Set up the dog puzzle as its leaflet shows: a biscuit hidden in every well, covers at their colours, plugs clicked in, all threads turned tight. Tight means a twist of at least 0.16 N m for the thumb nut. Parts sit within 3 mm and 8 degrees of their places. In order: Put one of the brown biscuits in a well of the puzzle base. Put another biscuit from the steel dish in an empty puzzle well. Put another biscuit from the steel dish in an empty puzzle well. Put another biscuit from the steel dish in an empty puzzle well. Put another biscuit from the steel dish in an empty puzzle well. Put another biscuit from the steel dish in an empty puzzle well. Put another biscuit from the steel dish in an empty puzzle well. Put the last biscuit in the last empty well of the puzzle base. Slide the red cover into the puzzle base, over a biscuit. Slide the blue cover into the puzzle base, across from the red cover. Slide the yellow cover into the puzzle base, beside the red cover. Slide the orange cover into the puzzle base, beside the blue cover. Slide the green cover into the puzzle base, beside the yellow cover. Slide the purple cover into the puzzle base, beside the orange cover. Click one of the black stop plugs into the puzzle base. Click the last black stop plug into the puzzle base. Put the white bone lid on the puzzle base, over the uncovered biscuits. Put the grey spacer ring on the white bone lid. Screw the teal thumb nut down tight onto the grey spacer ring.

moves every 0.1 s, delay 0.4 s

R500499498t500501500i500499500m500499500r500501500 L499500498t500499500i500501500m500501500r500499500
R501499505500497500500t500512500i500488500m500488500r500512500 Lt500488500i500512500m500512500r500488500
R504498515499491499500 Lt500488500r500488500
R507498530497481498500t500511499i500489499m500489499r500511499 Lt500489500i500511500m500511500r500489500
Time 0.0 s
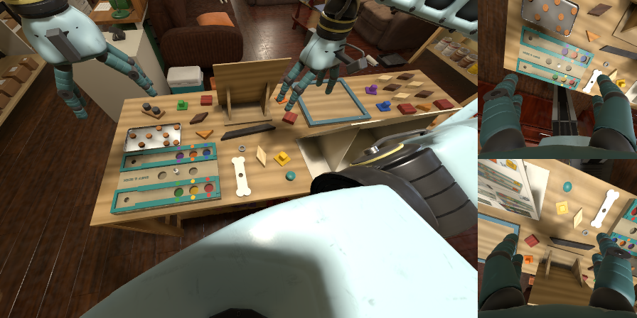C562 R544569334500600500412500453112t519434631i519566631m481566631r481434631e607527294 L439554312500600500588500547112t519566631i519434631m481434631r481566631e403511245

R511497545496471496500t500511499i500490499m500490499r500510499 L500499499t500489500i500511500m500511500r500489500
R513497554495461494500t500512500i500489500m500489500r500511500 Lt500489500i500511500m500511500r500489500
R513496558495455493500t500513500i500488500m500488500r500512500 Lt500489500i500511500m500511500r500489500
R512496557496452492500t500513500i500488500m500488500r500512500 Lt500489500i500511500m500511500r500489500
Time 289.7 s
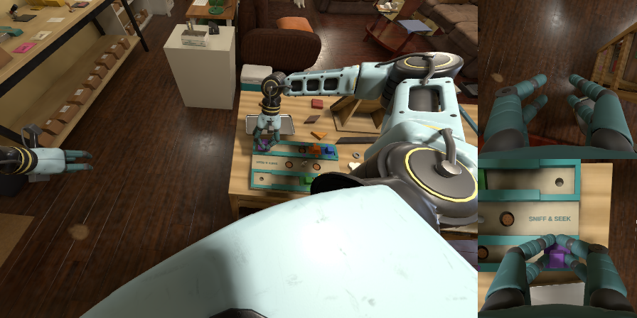C562 R526630335497594465400500508000t519490628i519506627m481517631r481482631e590551318 L377609302493591542599500517032t519524631i519477631m481476631r481524631e378543204

hold
hold
R501500500
hold
hold
R501499499
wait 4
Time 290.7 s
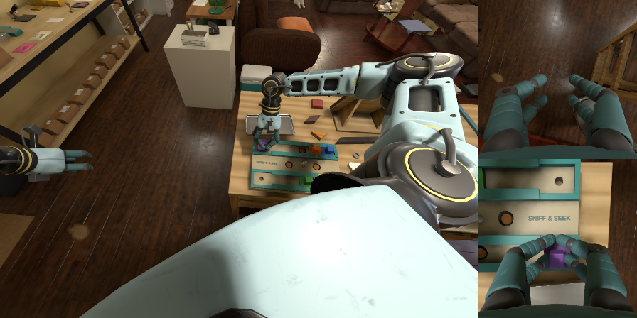C562 R526630335497594466400500508000t519490628i519506627m481517631r481482631e590551318 L377609302493591542599500517032t519524631i519477631m481476631r481524631e378543204

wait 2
R501501500494500500500
R501503501488500500500
R501505501489500500500
R501506500
R501504502
R501502503
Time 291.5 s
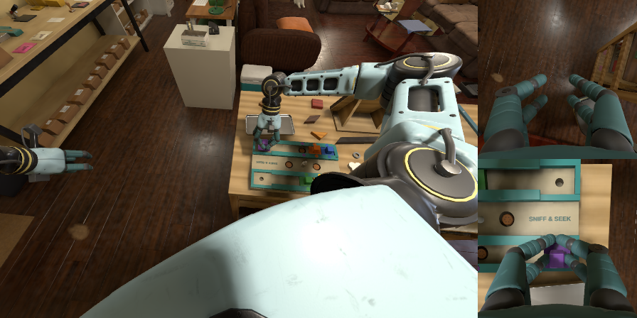C562 R526630335497592460400500508000t519490628i519506627m481517631r481482631e588551319 L377609302493590542599500517032t519524631i519477631m481476631r481524631e378543204

R501502502503500500500
R501502499506500500500
R500504496509500499500
R500505495510500499500
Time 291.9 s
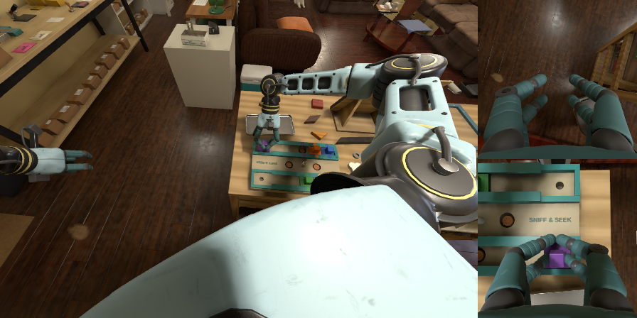C562 R527632336497589455400501508000t519490628i519506627m481517631r481482631e586552320 L377609302493591542599500517032t519524631i519477631m481476631r481524631e378543203

R501505496508500500500
R502504496
R505502497
R509501497
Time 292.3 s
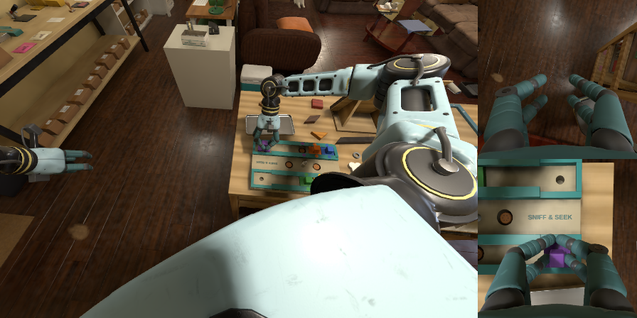C562 R526634336498593463400501508000t519490628i519506627m481517631r481482631e588552319 L377609302493591542599500517032t519524631i519477631m481476631r481524631e378543204

R512501498
R514501498
R511501498
hold
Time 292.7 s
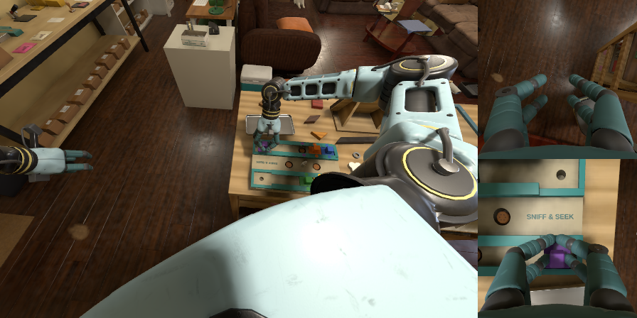C562 R528634335497594467400500508000t519490628i519506627m481517631r481482630e590552318 L377609302493591542599500517032t519524631i519477631m481476631r481524631e378543204

hold
hold
hold
hold
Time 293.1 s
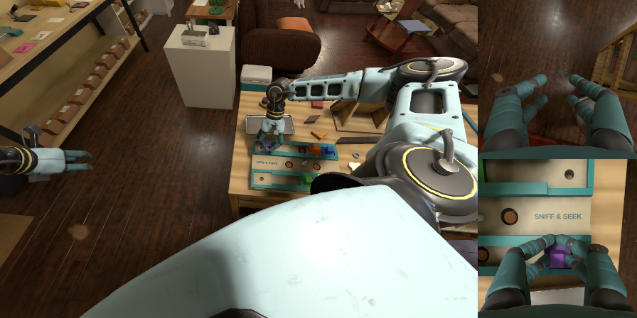C562 R531634335497594467400500508000t519490628i519506627m481517631r481482630e592552316 L377609302493590542599500517032t519524631i519477631m481476631r481524631e378543204

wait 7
R511500498
R522499497
R539499496
R551499495
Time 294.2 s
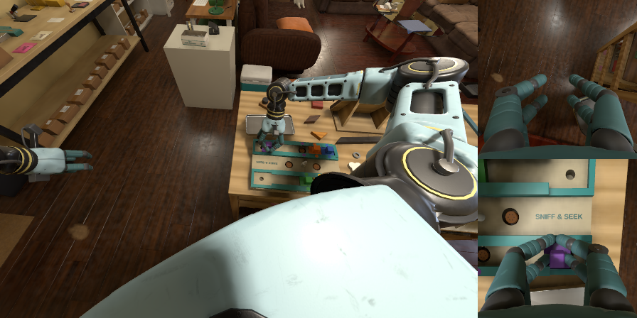C562 R531634335497594467400500508000t519490628i519506627m481517631r481482630e592552316 L377609302493591542599500517032t519524631i519477631m481476631r481524631e378543204

R559499494499499500500
R560499494
R553499494
R544499495
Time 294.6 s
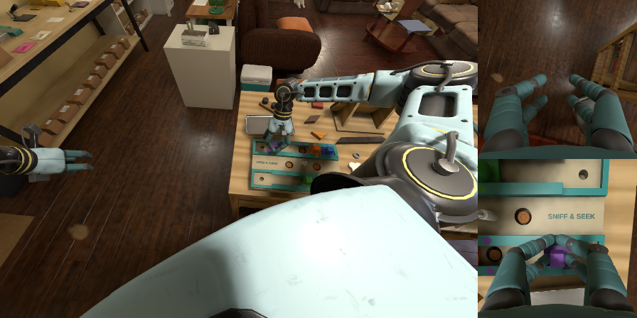C562 R541634334497594467400500508000t519490628i519506627m481517631r481482630e599551310 L377609302493591542599500517032t519524631i519477631m481476631r481524631e378543203

R533499496
R525499497
R518500498
R513500498
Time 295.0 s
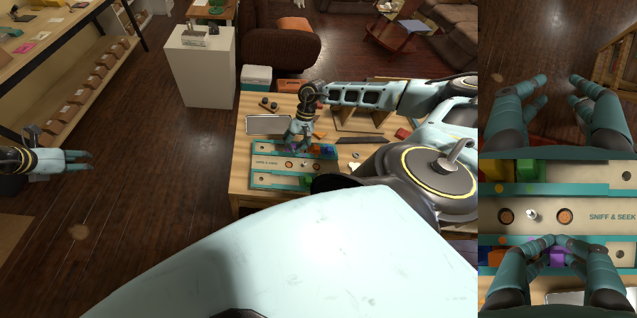C562 R559634332497594466400499507000t519490628i519506627m481517631r481482630e608550299 L377609302493590542599500517032t519524631i519477631m481476631r481524631e378543204

R508500498
hold
hold
hold
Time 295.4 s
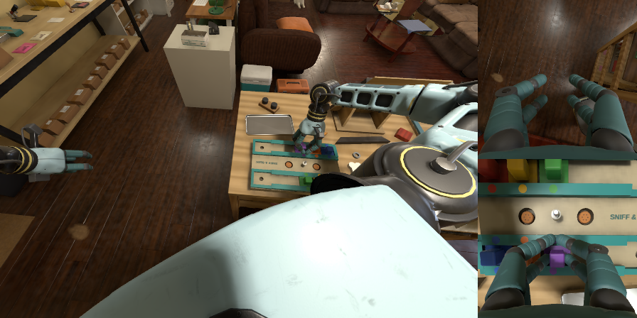C562 R566634332497594466400500507000t519490628i519506627m481517631r481482630e610550295 L377609302493591542599500517032t519524631i519477631m481476631r481524631e378543204

R500499499
hold
hold
hold
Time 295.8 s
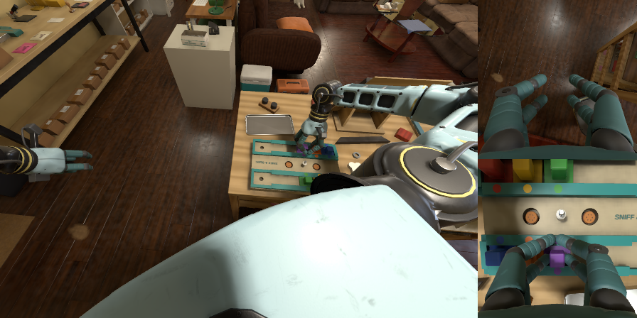C562 R567634332498594466400500507000t519490628i519506627m481517631r481482630e610550295 L377609302493591542599500517032t519524631i519477631m481476631r481524631e378543204

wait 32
Rt500498500i500502500m500490496r500510497
Rt500491502i500510503m500498499r500502499
Rt500484503i500519504m500508500r500493500
Rt500484502i500520503m500511500r500490500
Rt500490501m500511500r500490501
Rm500506500r500494500
Rm500502500r500498500
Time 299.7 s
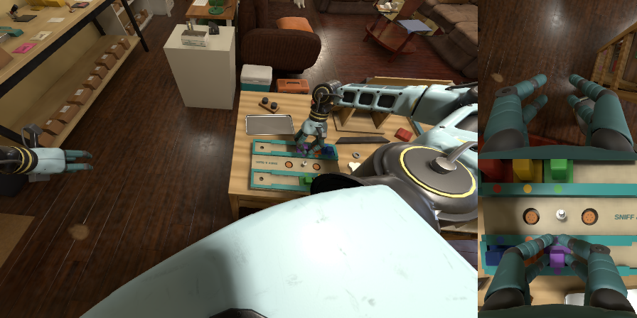C562 R567634332498594466400500507016t519482630i519514629m481519631r481480630e610550295 L377609302493591542599500517032t519524631i519477631m481476631r481524631e378543204

Rr500499500
hold
hold
Rr500499501
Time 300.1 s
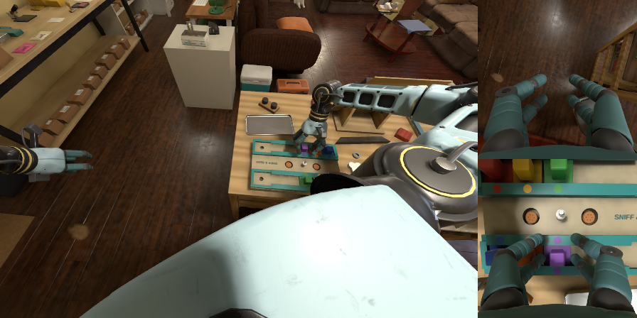C562 R567634332498594466400500507040t519472631i519528631m481529631r481472631e611550295 L377609302493591542599500517032t519524631i519477631m481476631r481524631e378543204

Rr500498501
R500494499
R500483499
R499475508499492500500r500499500
R495474522498478499500
R492480535498464499500r500501499
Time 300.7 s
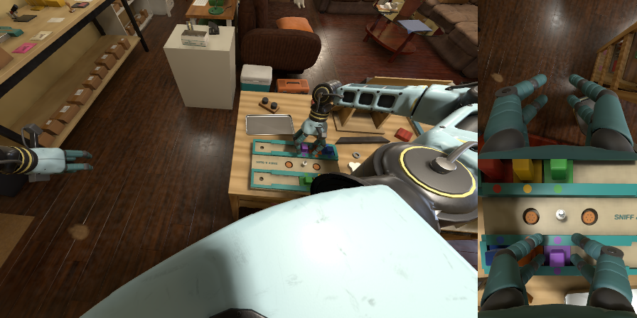C562 R567634332498594466400500507040t519472631i519528631m481529631r481472631e611550295 L377609302493591542599500517032t519524631i519477631m481476631r481524631e378543204

R489489543497455499500
R489496544497451499500e464501544
R489500543498449498500e463500540
R490502541498449498500e464499534
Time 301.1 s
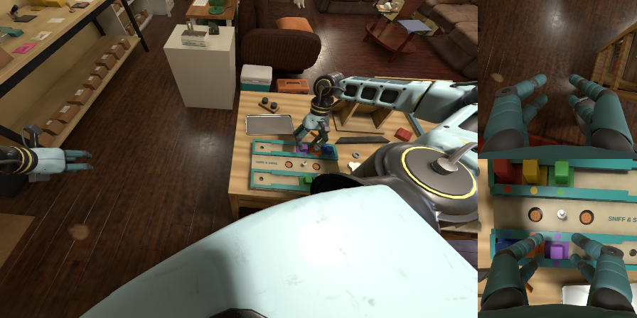C562 R567627336503594465400500493040t519472631i519528631m481529631r481471631e607550300 L377609302493590542599500517032t519524631i519477631m481476631r481524631e378543204

R491502540499449498500e466500529
R491502540499449497500e469499524
R490502540500448497500
R489503540500448497500
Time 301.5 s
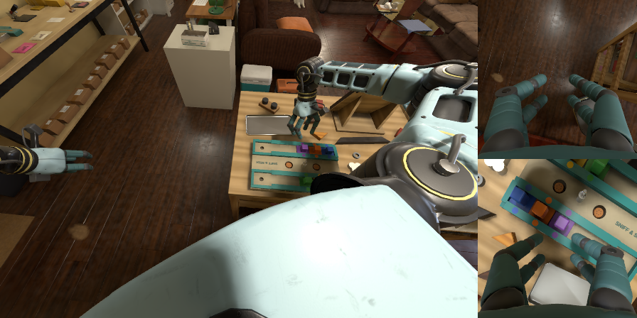C562 R564625350522592468419499441040t519472631i519528631m481529631r481472631e596550312 L377609302493591542599500517032t519524631i519477631m481476631r481524631e378543203

R488503539500448497500
R488503539501449497500
R487502539502449497500
R487502539502448497500
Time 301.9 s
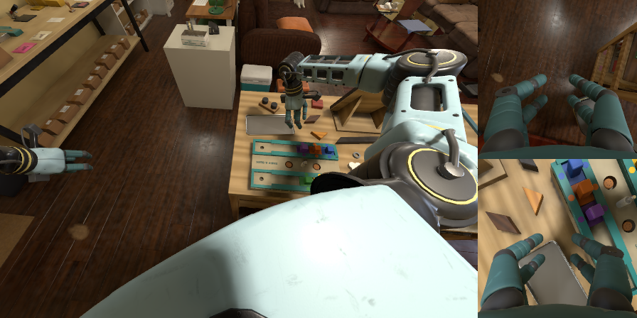C562 R561626365539591485465499406040t519472631i519528631m481529631r481472631e587549320 L377608302493591542599500517032t519524631i519477631m481476631r481524631e378543203

R486503540502448497500
R485503541503448498500
R484504542503448498500e498499501
R484505542503451499500e496501502
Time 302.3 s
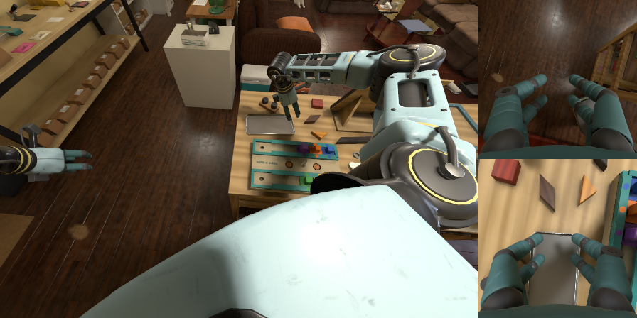C562 R557627379543590509523499403040t519472631i519528631m481529631r481472631e582550322 L377608302493591542599500517032t519524631i519477631m481476631r481524631e378543203

R484506540504455499500e494501503
R486508534504463499500
R490511525503471500500
R494511515502481500500
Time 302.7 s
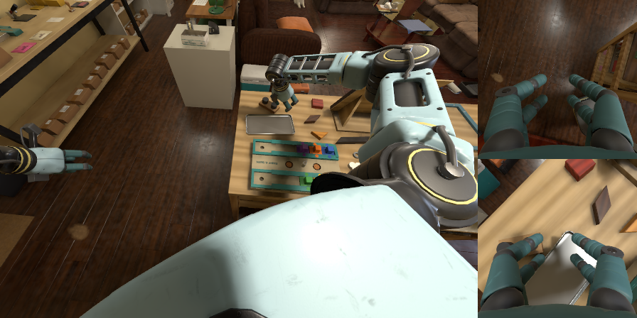C562 R551628393533588534573499432040t519472631i519528631m481529631r481472631e581550323 L377608302493591542599500517032t519524631i519477631m481476631r481524631e378543203

R497507507502489501500
hold
hold
hold
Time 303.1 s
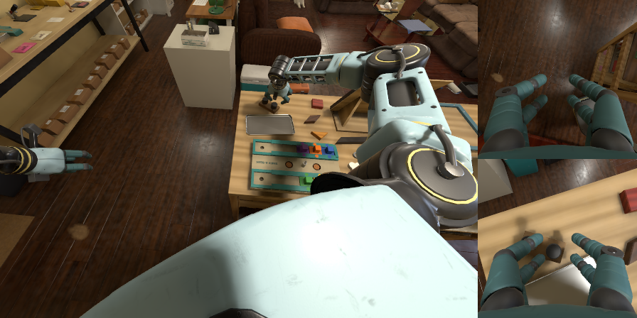C562 R546631405517587546594499467040t519472631i519528631m481529631r481472631e579551324 L377609302493591542599500517032t519524631i519477631m481476631r481524631e378543203

R501500499500500500500
hold
hold
hold
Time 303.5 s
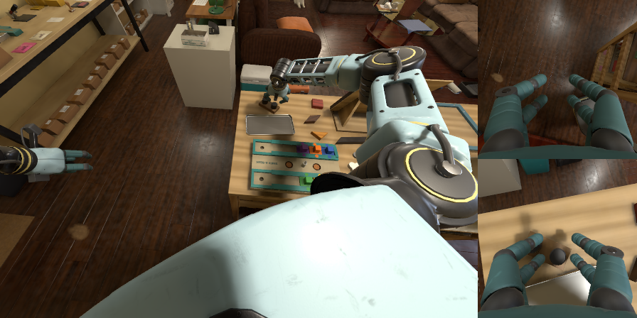C562 R546633406514587548596500473040t519472631i519528631m481529631r481472631e579552323 L377609302493591542599500517032t519524631i519477631m481476631r481524631e378543203

R501505498
R501510498
R501514499
R500513499
hold
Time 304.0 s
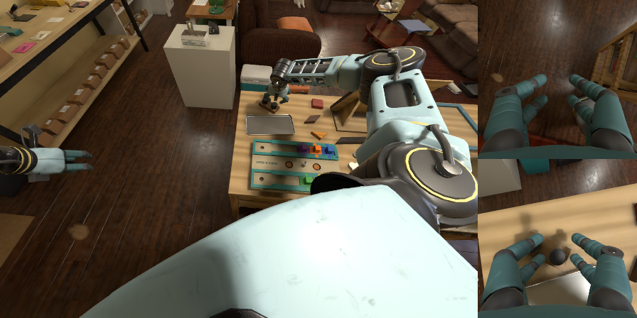C562 R546633406514587548596500473040t519472631i519528631m481529631r481472631e579552323 L377609302493591542599500517032t519524631i519477631m481476631r481524631e378543203

hold
hold
hold
hold
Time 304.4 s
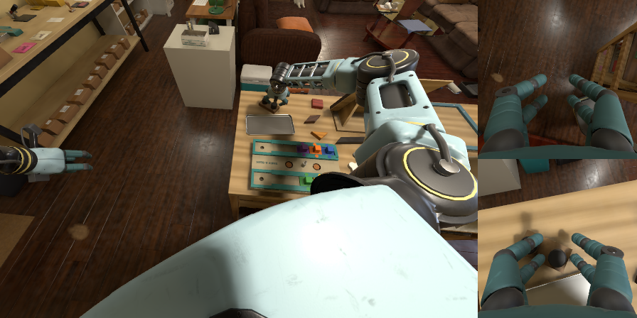C562 R546637406514587548596500473040t519472631i519528631m481529631r481472631e578554324 L377609302493591542599500517032t519524631i519477631m481476631r481524631e378543203

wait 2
R500500499t500505500i500491500m500490500r500509500
R500501499
Rt500505500i500496500m500495500r500504500
Rt500505500i500496500m500501500r500499500
Rt500502499i500497499m500496499r500504499
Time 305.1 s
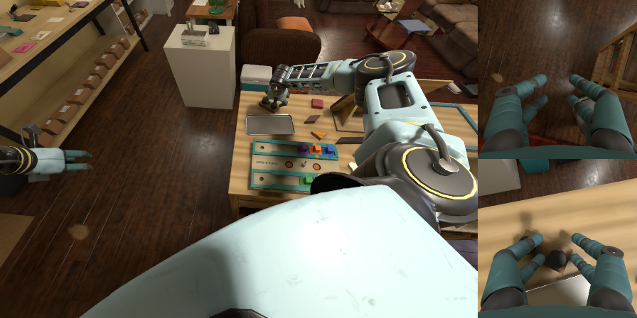C562 R546638406514587548596500473040t519472631i519528631m481528631r481472631e578554324 L377609302493591542599500517032t519524631i519477631m481476631r481524631e378543203

Rt500509497i500485495m500483495r500516495
Rt500516493i500474488m500470487r500529488
R501497499t500520491i500470483m500464481r500536482
R501488498t500511495i500483491m500468484r500532485
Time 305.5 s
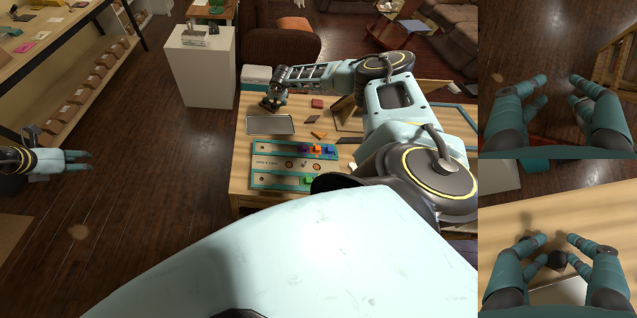C562 R546638406514587548596500473025t519479631i519521631m481523631r481477631e577554324 L377609302493591542599500517032t519524631i519477631m481476631r481524631e378543203

R500478494501501500500t500490505i500517508m500498500r500502501
R496471478501504500500t500489505i500518508
R491470458500508500500r500504500
R488475440500512500500m500496500
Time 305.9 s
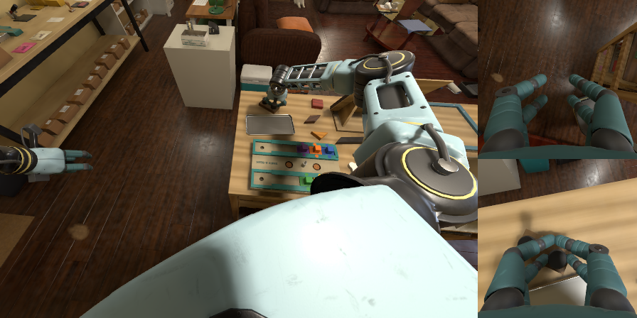C562 R546638406514587548596500473000t519491626i519501623m481521631r481479630e578554324 L377609302493591542599500517032t519524631i519477631m481476631r481524631e378543203

R485482429500514500500t500500501i500503501r500506499
R484488424499517500500m500494499r500507498
R484491422499518500500r500507499
R484493421499520500500m500493499r500508499e501497500
